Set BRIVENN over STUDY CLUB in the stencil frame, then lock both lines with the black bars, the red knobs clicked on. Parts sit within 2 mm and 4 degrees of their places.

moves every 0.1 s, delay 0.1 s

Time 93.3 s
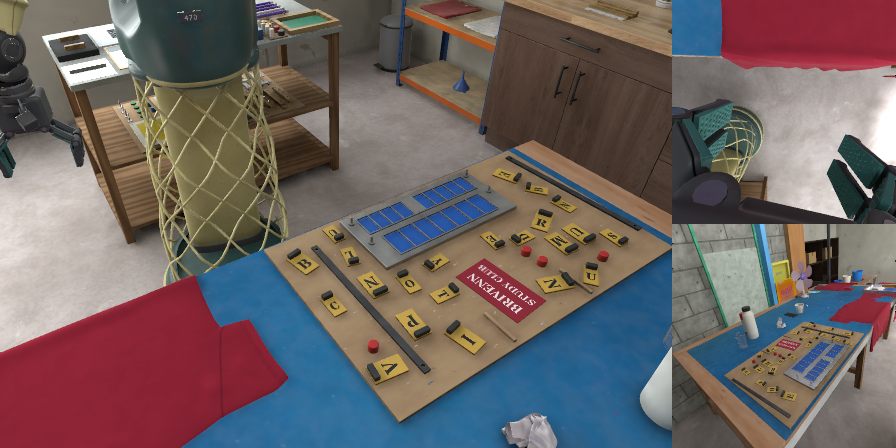C540 R364635457500600500405500470112e386477518

hold
B500500502
B500500507
B500500514
B500500521
R502500500 B500500528
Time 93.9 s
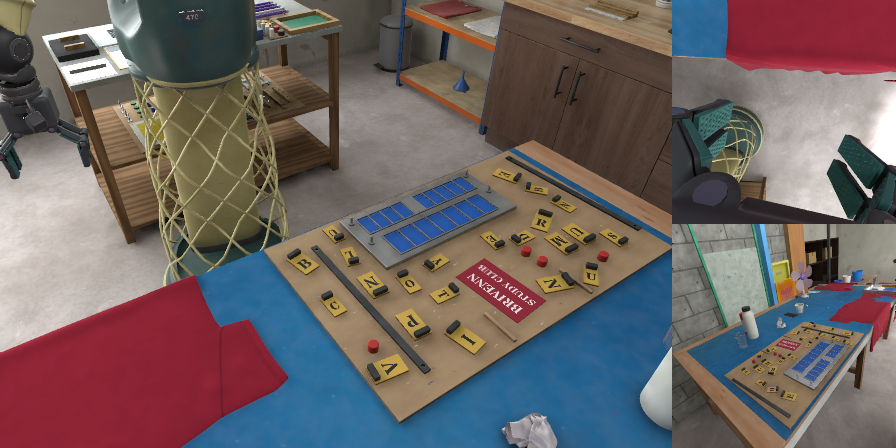C540 R370635456500600500406500466112e391477518

B500500535
B500500541
B500500547
R501499500 B500500553
B500500558
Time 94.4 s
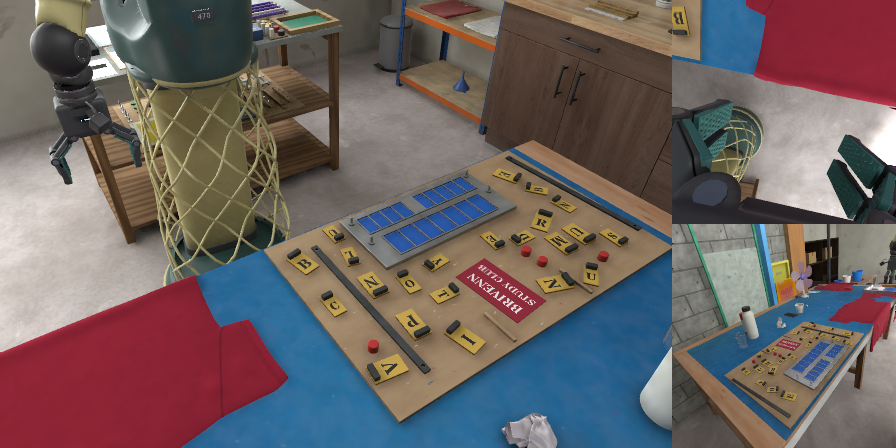C540 R399635454500600500413500451112e409477519

B500500563
R501500501 B500500567
B500500571
B500500575
B500500578
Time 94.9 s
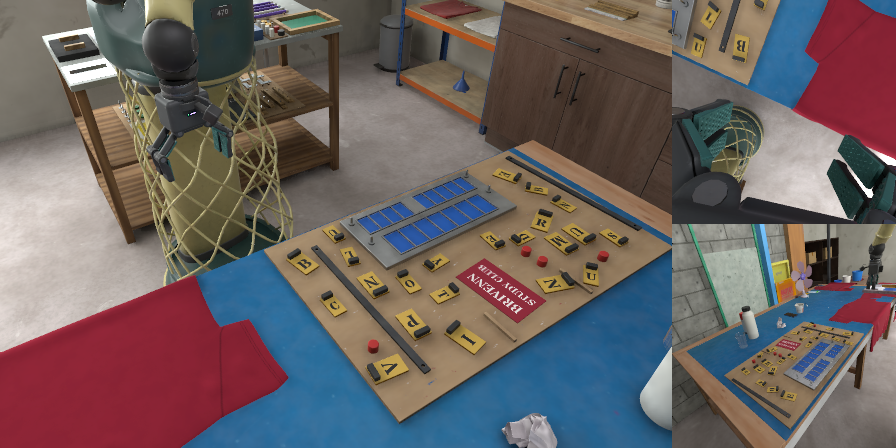C540 R445635461500600500429500430112e437477526

B500500579
B500500581
B500500583
B500500583
R501499501 B500500582
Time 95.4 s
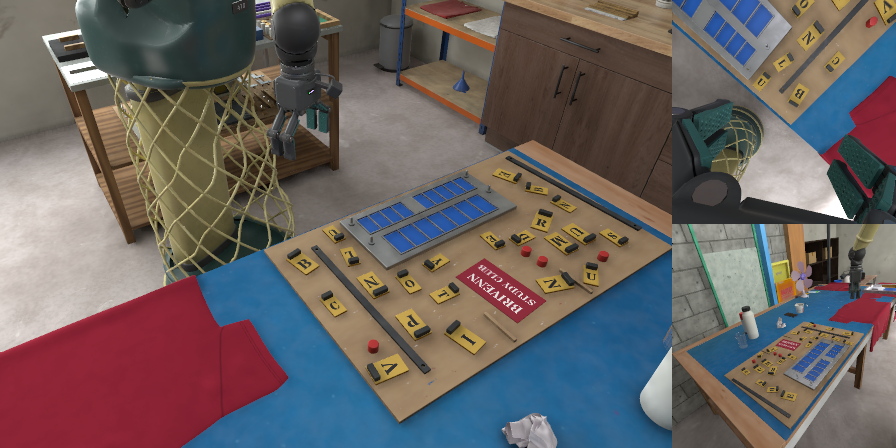C540 R494635484500600500454500411112e466477544

B500500582
B500500581
B500500578
R499500500 B500500576
B500500573
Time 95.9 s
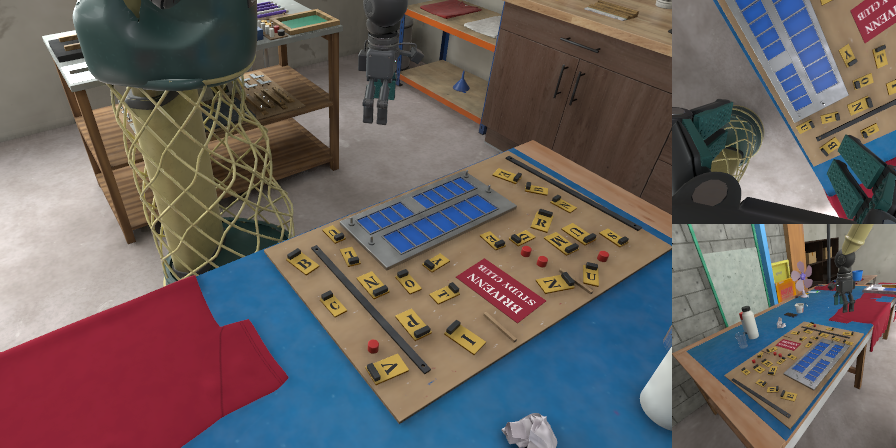C540 R533635521500600500483500401112e488477570

B500500569
B500500565
B500500560
B500500555
B500500550
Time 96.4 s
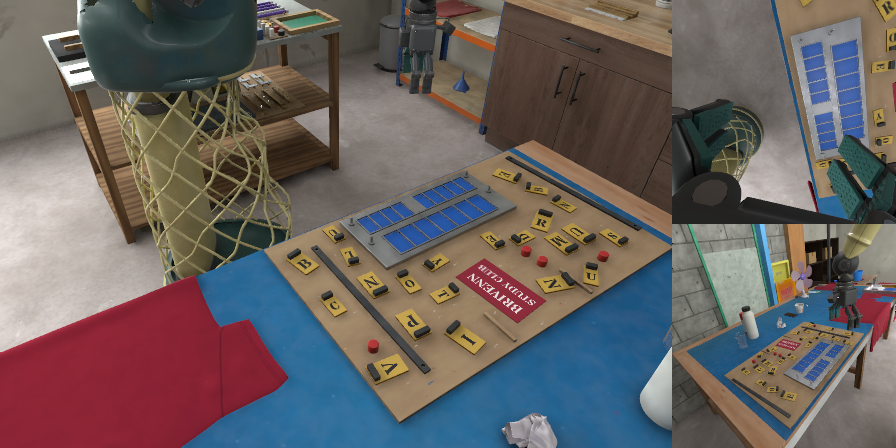C540 R556635560500600500510500400112e500477594

R499500499 B500500544
B500500538
B500500531
B500500524
B500500517
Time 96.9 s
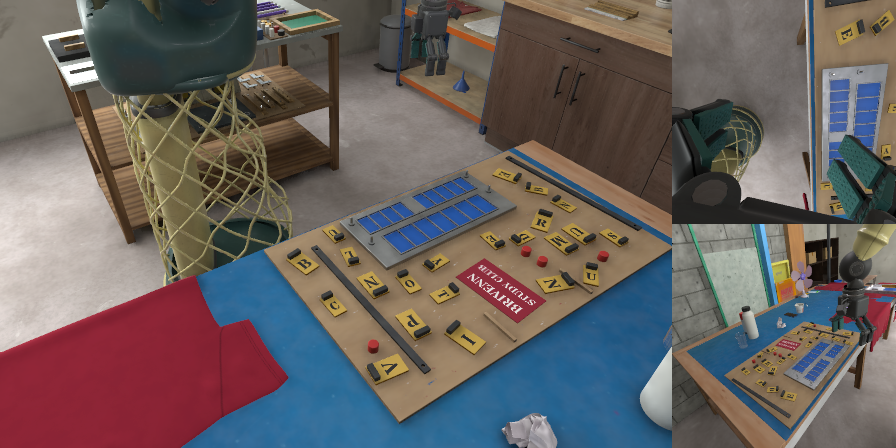C540 R563635580500600500522500402112e503477608

R499499498 B500500511
hold
B505500500
B513500499
B520500499
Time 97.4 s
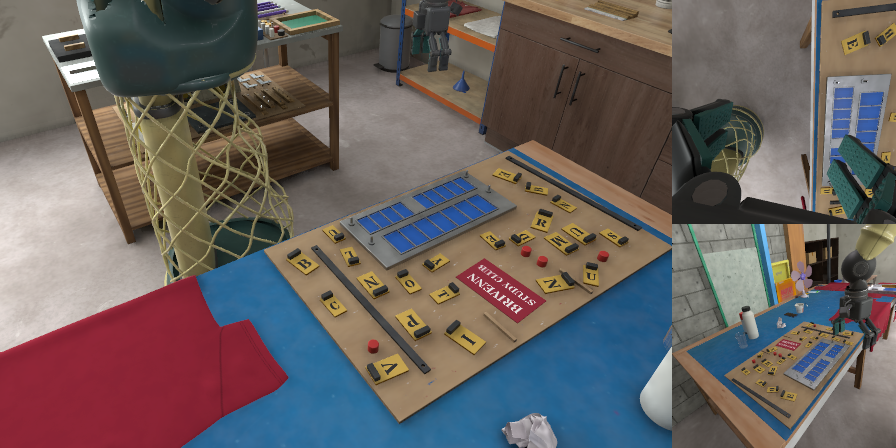C540 R566635583500600500523500403112e506477610

R503502502 B528500500
B536500500
B542500499
B548500499
B553500500
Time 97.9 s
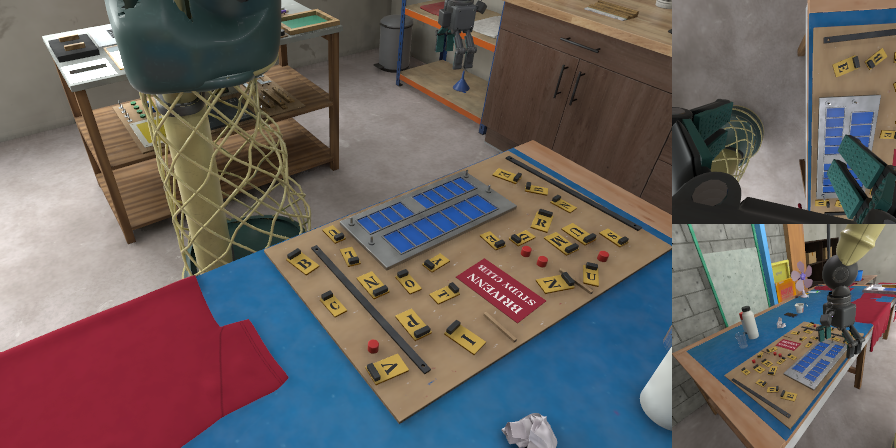C540 R586635587500600500523500403112e526477615

B557500500
B561500500
B563500500
B564500500
B564500500
